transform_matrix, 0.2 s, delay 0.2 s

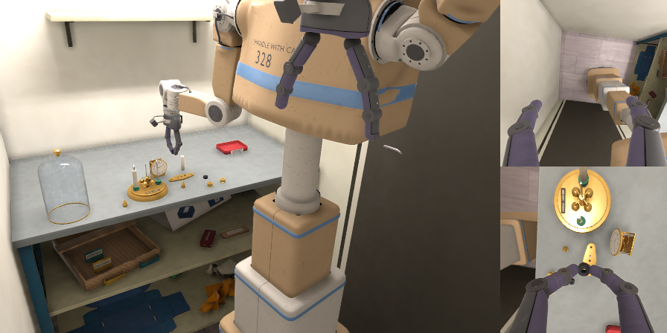R 60 -592 940, 1 1 -100, -3 -100 -1, 14, tips 0 -15 146, 0 15 146. L 332 308 1368, 0 0 -100, 0 -100 0, 126, tips 0 75 146, 0 -74 147. Base. Camera 706 600 1507, -59 -68 -43, -76 64 4
right matrix: 1.000 -0.025 0.006 0.060 -0.025 -1.000 0.007 -0.592 0.005 -0.008 -1.000 0.940; gripper: 0.014; thumb: 0.000 -0.015 0.146; index: 0.000 0.015 0.146
left matrix: 1.000 0.000 -0.002 0.332 0.000 -1.000 0.000 0.308 -0.002 0.000 -1.000 1.368; gripper: 0.126; thumb: 0.000 0.075 0.146; index: 0.000 -0.074 0.147
base: 0.000 0.000 0.000

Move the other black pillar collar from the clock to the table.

right matrix: 1.000 -0.026 -0.003 -0.036 -0.026 -1.000 0.006 -0.593 -0.003 -0.006 -1.000 0.917; gripper: 0.001; thumb: 0.000 -0.003 0.141; index: 0.000 -0.002 0.138
left matrix: 1.000 0.000 -0.001 0.332 0.000 -1.000 0.000 0.308 -0.001 0.000 -1.000 1.368
